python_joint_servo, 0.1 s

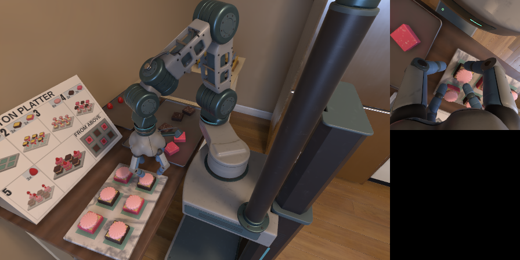R joints 54 -115 2 128 1 50 -16, 298 117 82, 1 0 -100, 23 97 0, 61, tips 0 -40 157, 40 0 158, 0 40 157, -40 0 157. Torso joints 578. Base. Camera 19 500 645, 24 -72 -66, -93 -36 5
arm.servo_j([0.947, -2.014, 0.036, 2.235, 0.010, 0.867, -0.284])
arm.gripper.move(0.061)
arm.move_thumb(0.000, -0.040, 0.157)
arm.move_index(0.040, 0.000, 0.158)
arm.move_middle(0.000, 0.040, 0.157)
arm.move_ring(-0.040, 0.000, 0.157)
torso.move(0.578)
base.move(0.000, 0.000, 0.000)

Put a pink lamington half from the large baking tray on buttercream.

arm.servo_j([1.047, -1.985, -0.053, 2.343, 0.006, 0.854, -0.322])
